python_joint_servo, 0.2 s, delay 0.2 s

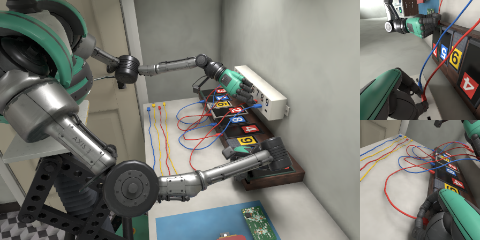R joints 36 33 -30 66 86 -83 -69, 474 -204 880, -19 12 -97, 21 98 8, 0, tips 20 39 107, 19 53 109, 6 45 63, -10 43 56, -22 42 51. L joints 43 19 -41 79 67 -41 -97, 627 -7 1017, 81 -18 -56, 19 98 -4, 1, tips 17 -37 124, 16 -61 126, 7 -45 63, -10 -43 56, -22 -42 51. Torso joints 363. Base. Camera 209 -687 1418, 18 83 -52, 97 -25 -6
right.servo_j([0.629, 0.575, -0.532, 1.148, 1.494, -1.452, -1.198])
right.gripper.move(0.000)
right.move_thumb(0.020, 0.039, 0.107)
right.move_index(0.019, 0.053, 0.109)
right.move_middle(0.006, 0.045, 0.063)
right.move_ring(-0.010, 0.043, 0.056)
right.move_little(-0.022, 0.042, 0.051)
left.servo_j([0.749, 0.327, -0.717, 1.376, 1.178, -0.719, -1.691])
left.gripper.move(0.001)
left.move_thumb(0.017, -0.037, 0.124)
left.move_index(0.016, -0.061, 0.126)
left.move_middle(0.007, -0.045, 0.063)
left.move_ring(-0.010, -0.043, 0.056)
left.move_little(-0.022, -0.042, 0.051)
torso.move(0.363)
base.move(0.000, 0.000, 0.000)

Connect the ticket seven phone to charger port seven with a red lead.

right.servo_j([0.624, 0.575, -0.529, 1.155, 1.491, -1.443, -1.188])
right.move_thumb(0.020, 0.054, 0.097)
right.move_index(0.022, 0.039, 0.099)
right.move_ring(-0.010, 0.043, 0.057)
right.move_little(-0.021, 0.042, 0.051)
left.servo_j([0.758, 0.317, -0.716, 1.349, 1.190, -0.715, -1.710])
left.gripper.move(0.000)
left.move_thumb(0.020, -0.070, 0.107)
left.move_index(0.023, -0.025, 0.106)
base.move(0.000, 0.000, 0.001)
